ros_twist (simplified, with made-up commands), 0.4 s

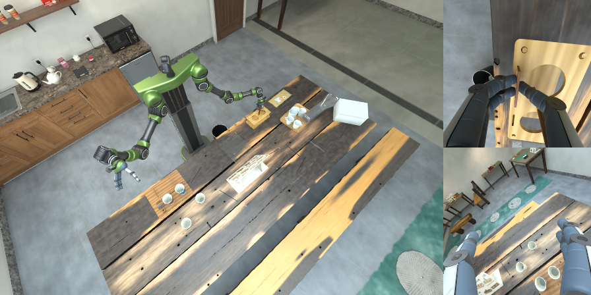R 578 -657 825, 84 -20 -51, -42 -83 -37, 126, tips 0 -75 146, 12 74 147, -12 74 147. L 334 767 129, -6 1 -100, 100 0 -6, 0, tips 0 7 145, 12 -8 145, -12 -8 145. Base. Camera 1205 -378 1850, -39 25 -89, 63 77 -6

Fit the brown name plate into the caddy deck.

right_twist: {linear: {x: 0.000, y: 0.001, z: 0.000}, angular: {x: 0.00, y: 0.00, z: 0.00}}
right_gripper: {position: 0.126}
right_thumb: {thumb_x: 0.000, thumb_y: 0.000, thumb_z: 0.000}
right_index: {index_x: 0.000, index_y: 0.000, index_z: 0.000}
right_middle: {middle_x: 0.000, middle_y: 0.000, middle_z: 0.000}
left_twist: {linear: {x: 0.005, y: -0.005, z: 0.006}, angular: {x: -0.02, y: 0.00, z: 0.00}}
left_gripper: {position: 0.000}
left_thumb: {thumb_x: 0.000, thumb_y: 0.000, thumb_z: 0.000}
left_index: {index_x: 0.000, index_y: 0.000, index_z: 0.000}
left_middle: {middle_x: 0.000, middle_y: 0.000, middle_z: 0.000}
cmd_vel: {linear: {x: 0.000, y: 0.000}, angular: {z: 0.000}}
